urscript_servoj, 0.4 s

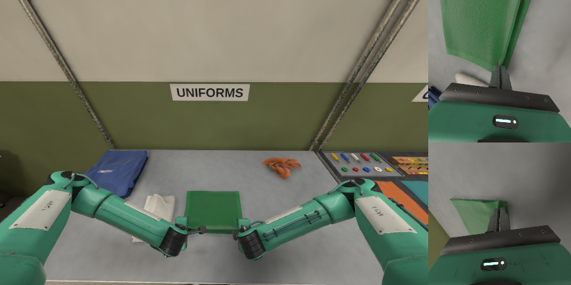R joints 61 33 -120 124 14 -81 22, 385 -121 825, 47 0 -88, -88 -1 -47, 4. L joints 65 34 -124 124 -164 78 26, 391 133 826, 47 0 -89, -89 -1 -47, 3. Torso joints 759. Base. Head 0 40. Camera 140 0 1560, 76 0 -64, 0 -100 0
servoj([1.0643, 0.5844, -2.0874, 2.1653, 0.2463, -1.4075, 0.3834]) # right
rq_move(246) # right
servoj([1.1398, 0.5895, -2.1589, 2.1684, -2.8709, 1.3609, 0.4492]) # left
rq_move(249) # left
set_torso([0.759])
set_base([0.000, 0.000, 0.0000])
set_head([0.0005, 0.6970])

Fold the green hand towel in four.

servoj([1.0700, 0.5846, -2.0791, 2.1722, 0.2981, -1.4056, 0.3665]) # right
rq_move(214) # right
servoj([1.1460, 0.5947, -2.1508, 2.1789, -2.8266, 1.3509, 0.4341]) # left
rq_move(214) # left
set_base([0.000, 0.000, -0.0001])
